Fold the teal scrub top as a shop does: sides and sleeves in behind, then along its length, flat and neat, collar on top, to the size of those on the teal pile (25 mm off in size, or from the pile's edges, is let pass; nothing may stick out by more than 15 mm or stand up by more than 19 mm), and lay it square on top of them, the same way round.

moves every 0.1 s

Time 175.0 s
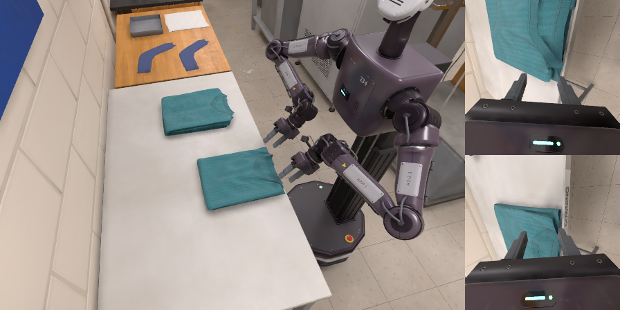C550 R535732460435574484572567518056e549673552 L547732412434574484572567517057e617685341

R501505501 L500505499
R500505500500500501500 L499505499500500501500
R500505500500500501500 L500506500
R500505500 L500505499499500501500
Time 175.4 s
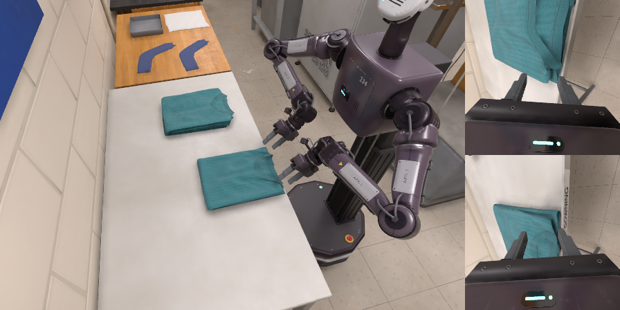C550 R535734460434573484571568517056e547671551 L547734412433573484571568517057e611680339

R500505501500500501500 L500505499
R500505501 L500505500500500501500
R501505501500500501500e494497492 L501505500
R501505501e494498492 L500505499
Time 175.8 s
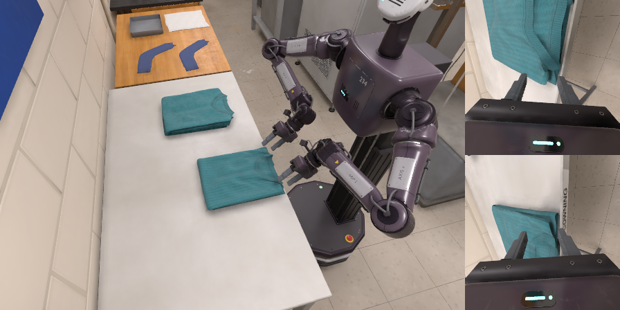C550 R534737460433572484570569517056e544669548 L546736412432572484570570517057e604675339

R500505500e496501494 L500506500500500500500
R501505500500500501500e498500495 L500505500499500501500
R501505501e498500497 L500505500
R501505500e499503497 L500505500
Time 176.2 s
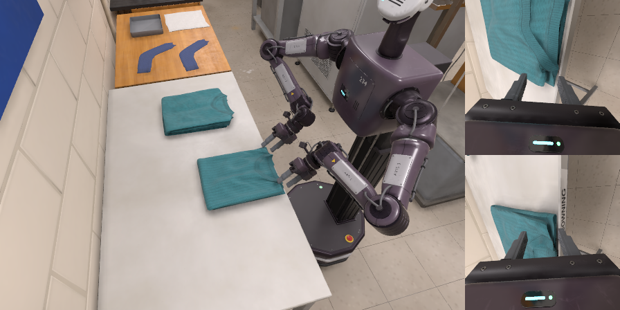C550 R534739460432571484569570517056e542668545 L546739411432571483569570516057e599672340

R501505500 L501505500
R501505500 L500505500
R501505501 L500505500
R501505501 L500505500500500501500
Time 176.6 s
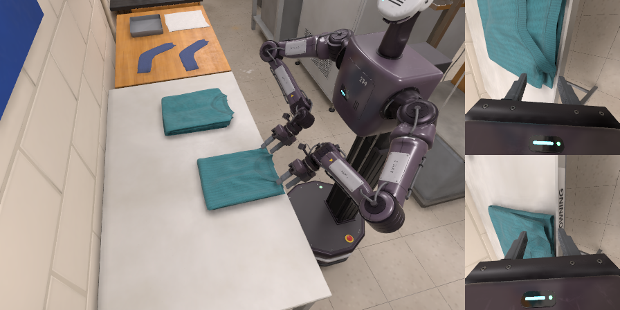C550 R534742460432571484569570517056e542668544 L545741411432571483569570516057e595669341

R501505500499500501500 L501505500
R501505500 L500505500
R501505500 L501505499
R502505500e501508496 L501505500
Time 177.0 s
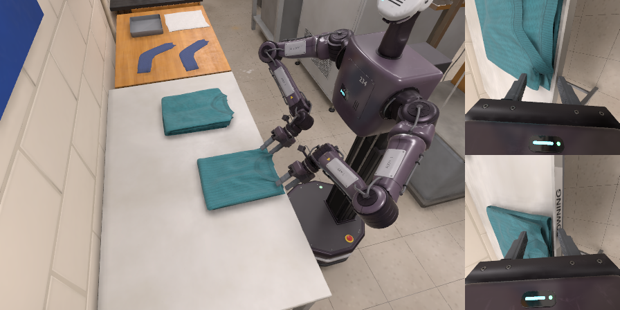C550 R533744460431571483569571517056e540668541 L545744411431571483569571517057e590665343

R502505500 L501505501
R502505501 L501505500
R501505501 L500505500
R501505501 L501505500
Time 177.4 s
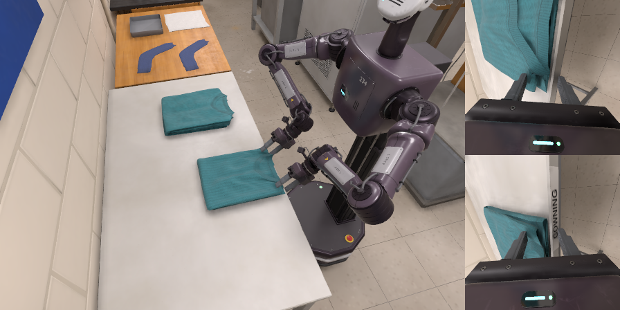C550 R533747460431571483569571517056e540670540 L545746411431571483569571517057e586663345

R502505501 L501505500
R502505500 L501505500
R502505500 L501505500
R502504500e502508498 L500504500
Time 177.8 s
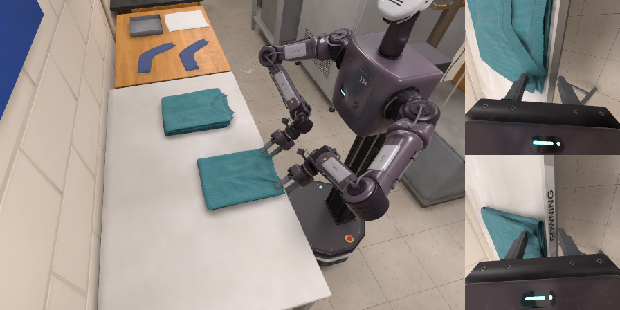C550 R533749460431571484569571516056e541671539 L545749411431571483569571517057e583662347

hold
hold
hold
hold
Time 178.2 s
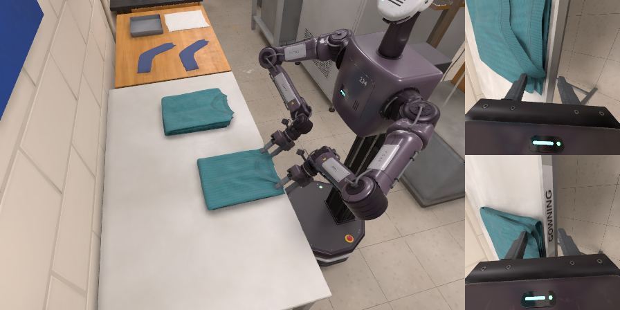C550 R533750460431571483569571516056e540672538 L545749411431571483569571517057e583662347

R502500501500500500497 L502501500500500501497
R503501501500500500496 L503502501
R502502501e503506500 L502502501500501500500
R502502501e504508501
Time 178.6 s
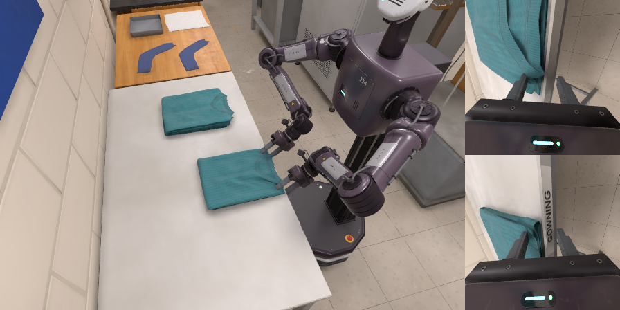C550 R533750460431570483568571516052e540672537 L545750411431570484568571516054e581660349

R503501501500500500497e504507502 L501500500500500500497
Re504506502 L502500500
R503500501500500500497 L502500500500500500497
hold
